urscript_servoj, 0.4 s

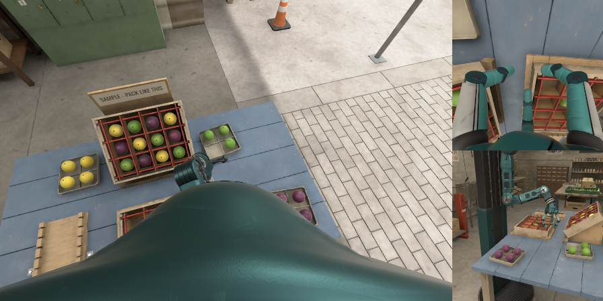R joints -24 -8 120 -22 -78 -147, 367 86 115, -1 0 -100, -98 18 1, 53, tips 0 -35 152, 30 18 152, -30 17 152. Torso joints 842. Base. Camera 94 0 868, 47 -1 -88, -1 -100 0
servoj([-0.4202, -0.1472, 2.0882, -0.3761, -1.3606, -2.5733])
rq_move(163)
set_thumb([0.000, -0.035, 0.152])
set_index([0.030, 0.018, 0.152])
set_middle([-0.030, 0.017, 0.152])
set_torso([0.842])
set_base([0.000, 0.000, 0.0000])

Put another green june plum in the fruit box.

servoj([-0.1628, 0.0942, 1.8205, -0.2968, -1.2796, -2.7025])
set_thumb([0.000, -0.034, 0.152])
set_index([0.030, 0.017, 0.152])
set_base([0.000, 0.000, -0.0004])
